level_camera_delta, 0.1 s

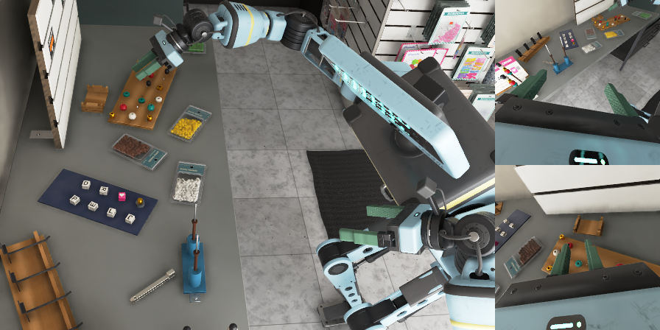R -202 925 1207, -75 57 -34, -40 1 91, 28. L 293 760 601, -76 50 43, 61 30 74, 110. Base. Camera 1832, 8 72 69, 99 -11 0

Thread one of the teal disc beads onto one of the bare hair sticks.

R495516503500517499500 B500500500
